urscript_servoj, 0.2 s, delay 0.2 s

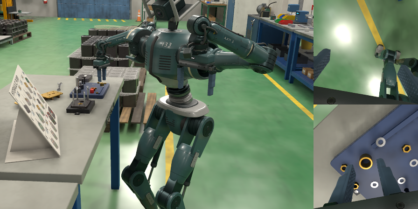R joints 80 147 -99 123 -90 73 -136, 60 -550 65, 1 1 -100, 93 36 2, 36. L joints 149 80 -121 104 106 -114 31, 351 438 294, 0 1 -100, 12 -99 -1, 110. Torso joints 393. Base. Camera 1214 1166 623, -65 -69 -33, -73 68 3
servoj([1.3925, 2.5616, -1.7245, 2.1436, -1.5621, 1.2749, -2.3681]) # right
rq_move(173) # right
servoj([2.6044, 1.3894, -2.1198, 1.8080, 1.8452, -1.9970, 0.5457]) # left
rq_move(0) # left
set_torso([0.393])
set_base([0.000, 0.000, 0.0000])

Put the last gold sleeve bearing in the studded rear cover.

servoj([1.4004, 2.5491, -1.7701, 2.1358, -1.5901, 1.2426, -2.3614]) # right
set_base([0.000, 0.000, 0.0001])
